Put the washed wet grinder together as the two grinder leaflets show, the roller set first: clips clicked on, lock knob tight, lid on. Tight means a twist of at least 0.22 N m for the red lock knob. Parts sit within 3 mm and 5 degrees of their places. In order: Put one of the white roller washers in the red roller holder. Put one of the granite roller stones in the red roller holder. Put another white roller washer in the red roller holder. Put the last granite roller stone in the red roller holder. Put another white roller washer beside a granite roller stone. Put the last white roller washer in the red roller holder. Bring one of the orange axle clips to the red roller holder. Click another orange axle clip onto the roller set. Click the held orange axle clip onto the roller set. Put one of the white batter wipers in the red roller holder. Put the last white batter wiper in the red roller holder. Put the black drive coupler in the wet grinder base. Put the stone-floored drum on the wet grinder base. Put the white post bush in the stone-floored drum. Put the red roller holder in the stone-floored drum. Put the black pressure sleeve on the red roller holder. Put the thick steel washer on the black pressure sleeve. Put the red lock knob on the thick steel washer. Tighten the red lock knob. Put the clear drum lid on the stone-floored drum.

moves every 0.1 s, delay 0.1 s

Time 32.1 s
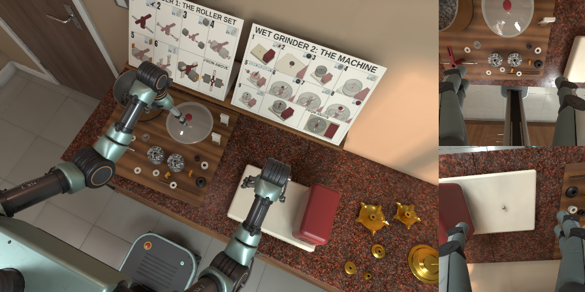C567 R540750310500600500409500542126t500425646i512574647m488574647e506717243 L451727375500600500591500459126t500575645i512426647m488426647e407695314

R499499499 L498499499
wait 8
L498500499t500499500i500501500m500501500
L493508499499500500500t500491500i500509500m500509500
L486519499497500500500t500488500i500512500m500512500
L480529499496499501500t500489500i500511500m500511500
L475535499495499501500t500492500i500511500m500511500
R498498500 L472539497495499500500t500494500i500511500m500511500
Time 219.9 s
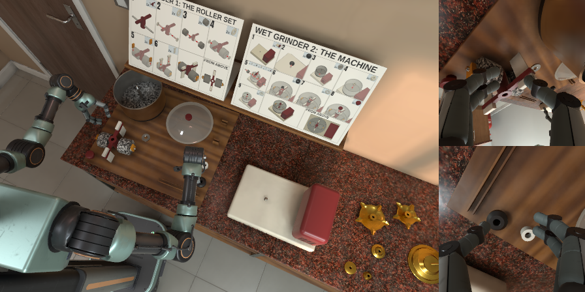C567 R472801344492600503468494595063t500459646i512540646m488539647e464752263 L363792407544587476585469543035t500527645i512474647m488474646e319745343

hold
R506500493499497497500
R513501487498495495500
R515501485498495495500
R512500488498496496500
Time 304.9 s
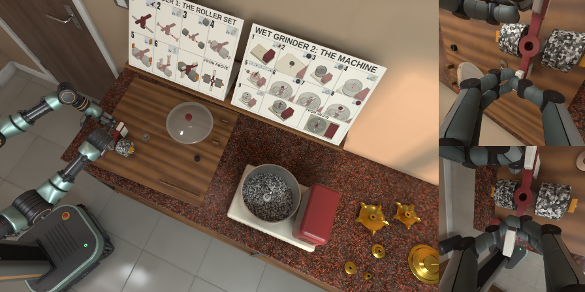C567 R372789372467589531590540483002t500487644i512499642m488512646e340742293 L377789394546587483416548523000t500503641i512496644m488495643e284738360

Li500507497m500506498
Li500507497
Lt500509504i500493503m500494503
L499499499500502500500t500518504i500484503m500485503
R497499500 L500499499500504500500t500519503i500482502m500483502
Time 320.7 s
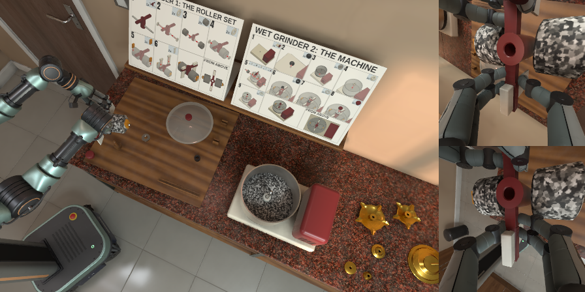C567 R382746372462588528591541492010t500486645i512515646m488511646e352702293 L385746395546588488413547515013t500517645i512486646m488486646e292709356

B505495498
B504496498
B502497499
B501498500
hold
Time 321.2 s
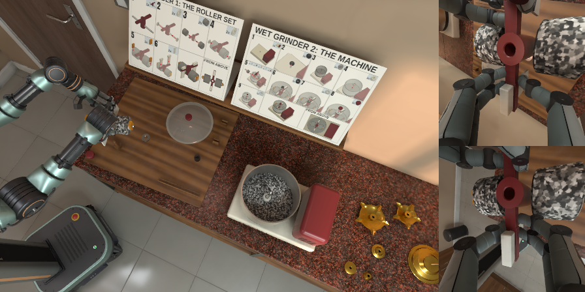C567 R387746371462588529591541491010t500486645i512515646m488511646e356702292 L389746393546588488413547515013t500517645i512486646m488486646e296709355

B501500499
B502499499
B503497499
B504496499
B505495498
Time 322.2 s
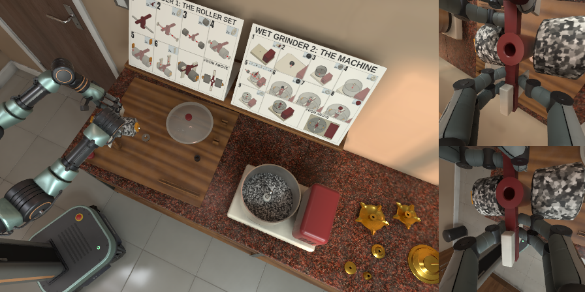C567 R393746368463588529591541490010t500486645i512515646m488511646e362702291 L396745391546588488413547516013t500517645i512486646m488486646e303709355

B507493498
B506493498
B506493497
B506494497
B505495498
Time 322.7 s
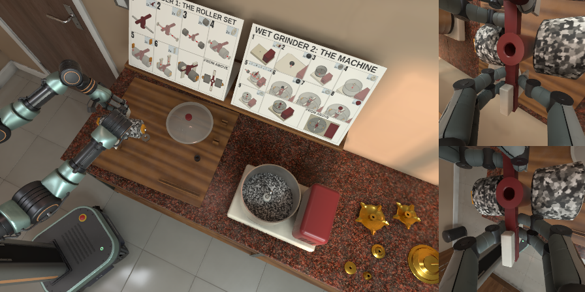C567 R399746367463588529590541489010t500486645i512515646m488511646e367703289 L402745390546588487414547517013t500517645i512486646m488486646e309709353

B504496499
B503496499
hold
B501499499
hold
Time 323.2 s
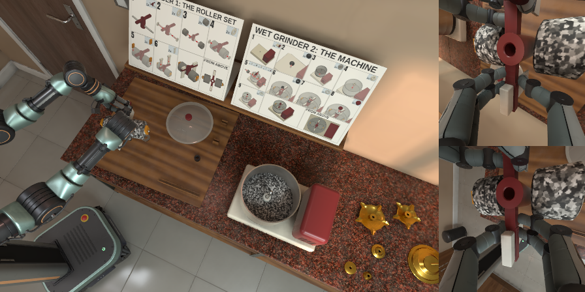C567 R403746366463588530590541489010t500486645i512515646m488511646e370703288 L406745388545588487414547518013t500517645i512486646m488486646e312709353

B502499500
B502498500
B503496499
B504495498
B506494498
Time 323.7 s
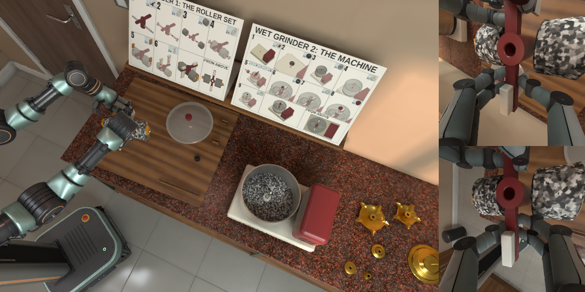C567 R404746365463588530590541489010t500486645i512515646m488511646e372702288 L408745388546588487414547518013t500517645i512486646m488486646e314709353

B506494497
B506493497
B507493498
B507493498
B507493497
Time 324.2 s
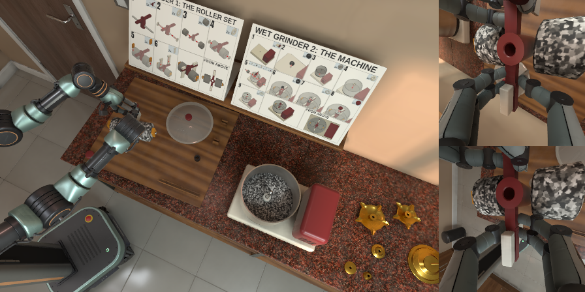C567 R410746364464588530590541488010t500486645i512515646m488511646e377702287 L413745386545588486414547519013t500517645i512486646m488486646e320709352

B506493497
B506493498
B506494498
B505495498
B504496498
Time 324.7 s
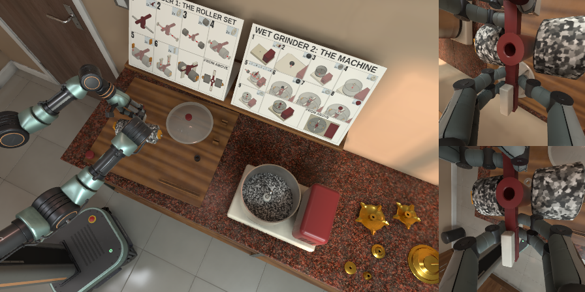C567 R416746361464588531590541487010t500486645i512515646m488511646e382702285 L420745384545588486414547520013t500517645i512486646m488486646e325709351

B503496499
B502497499
hold
B501500500
B502499500
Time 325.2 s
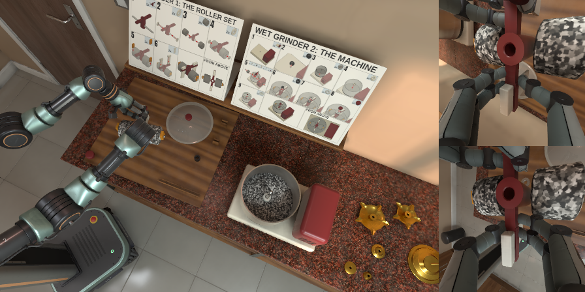C567 R419746360464588531590541487010t500486645i512515646m488511646e384703284 L422745383545588486414547520013t500517645i512486646m488486646e328709350

B502498499
B503496498
B505495498
B506494498
B506494498
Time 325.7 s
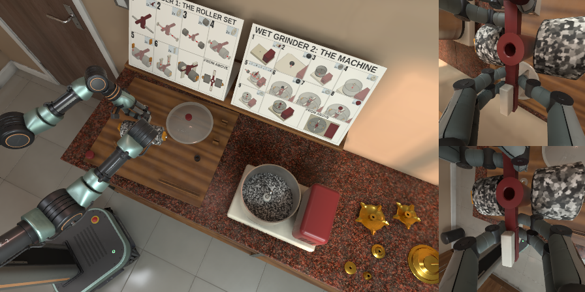C567 R421746360464588531590541486010t500486645i512515646m488511646e386702284 L425745383545588485414547520013t500517645i512486646m488486646e331709350

Rm500488495 B506493498
B506493498
B507493497
B507493497
B507493497
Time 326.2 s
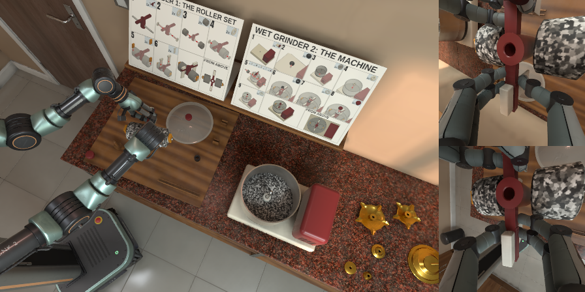C567 R427746358465588531590541485010t500486645i512515646m488511646e392702282 L431745380545588485414547521013t500517645i512486646m488486646e336709349

B506493498
B506494498
B505495498
B504496498
B503497499
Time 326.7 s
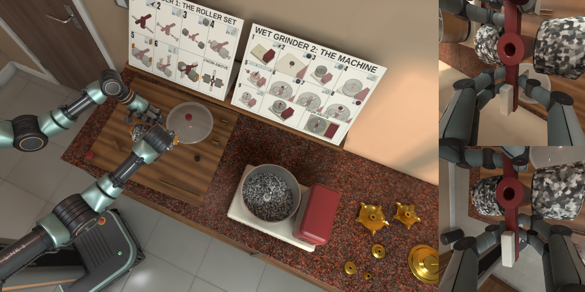C567 R433746356465588531590541485010t500486645i512515646m488511646e397702280 L437745378545588485415547522013t500517645i512486646m488486646e342709347

B502498499
hold
B500499500
B501499500
B502497499
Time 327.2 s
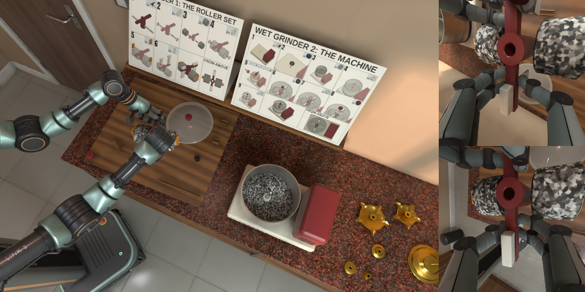C567 R434746355465588531590541484010t500486645i512515646m488511646e398703280 L438745378545588485415547522013t500517645i512486646m488486646e344709347

B504496499
B505495498
B506495498
B506494498
B506493498
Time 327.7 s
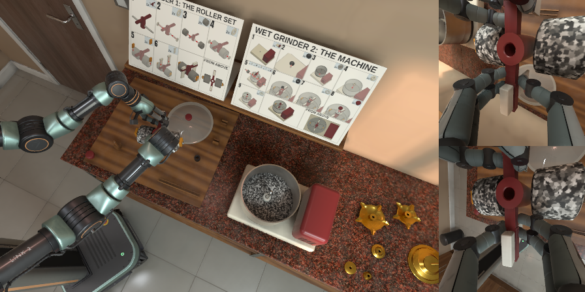C567 R438746354465588532590541484010t500486645i512515646m488511646e401702279 L442745377545588484415547522013t500517645i512486646m488486646e347709346

B506493497
B507493497
B507493497
B507492497
B507493498
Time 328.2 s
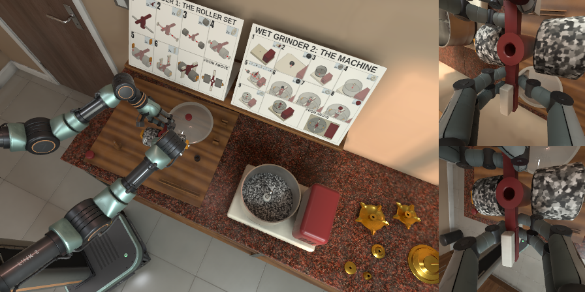C567 R444746352465588532589541483010t500486645i512515646m488511646e406702277 L449745374545588484415547523013t500517645i512486646m488486646e353709345

B506494498
B505495498
B504495498
B503496499
B502497499
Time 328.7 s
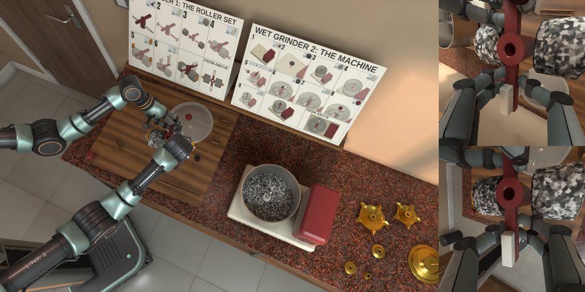C567 R449746350466588532589541482010t500486645i512515646m488511646e411703275 L454745372544588483415547524013t500517645i512486646m488486646e358709344

hold
hold
B501499500
B503498499
Rt500520490m500489496 B504497499
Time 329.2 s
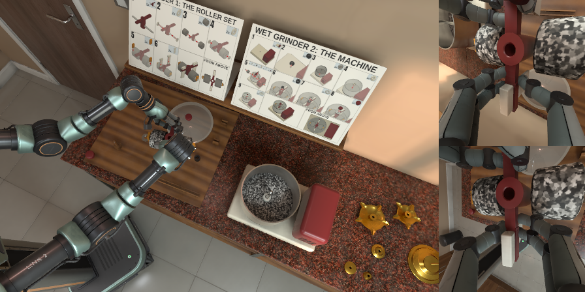C567 R450746349466588532589541482010t500486645i512515646m488511646e412703275 L455745372544588483415547524013t500517645i512486646m488486646e359709343

B504496498
B505494498
B506494498
B506493498
B506493497
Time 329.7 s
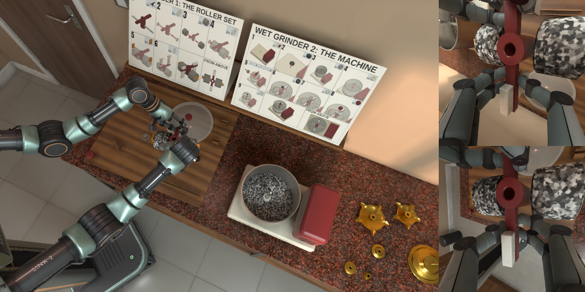C567 R455746348466588533589541481010t500486645i512515646m488511646e416702273 L460745370544588483415547525013t500517645i512486646m488486646e363709343

B507493497
B507493497
B507493498
B506493498
B506494498
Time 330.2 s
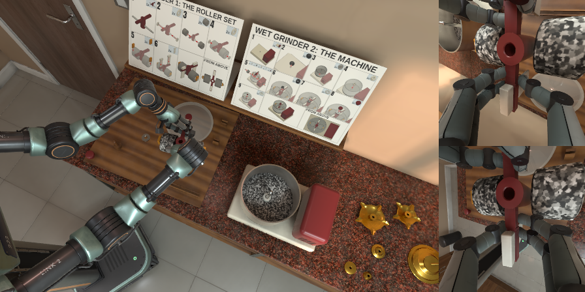C567 R461746345466588533589541481010t500486645i512515646m488511646e421702271 L466745367544588483416547526013t500517645i512486646m488486646e369709341

B505494498
B505495498
B503496498
B502498499
hold
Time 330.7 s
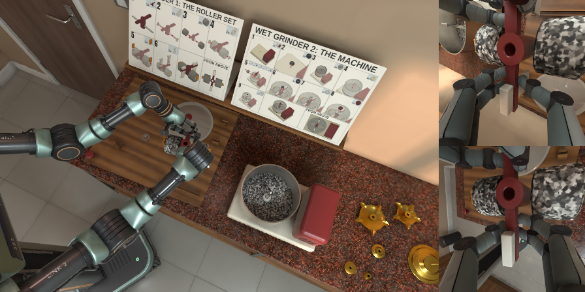C567 R465746343466588533589541480010t500486645i512515646m488511646e425703270 L471745365544588482416547526013t500517645i512486646m488486646e374709340

B501500500
B501499499
B502498499
B503496499
B504495499
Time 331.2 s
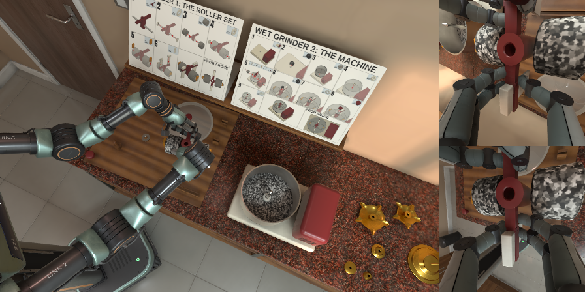C567 R466746343467588533589541480010t500486645i512515646m488511646e426702269 L471745365544588482416547526013t500517645i512486646m488486646e375709339

B505495498
B506494498
B507493498
B507493497
B507493497
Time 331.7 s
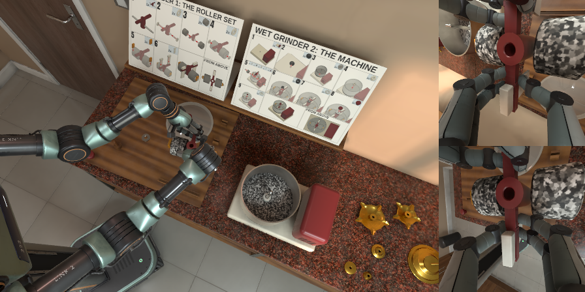C567 R471746341467588533589541479010t500486645i512515646m488511646e430702268 L477745363544588482416547527013t500517645i512486646m488486646e380709338

B507493497
B506493498
B506493498
B506493498
B506494497
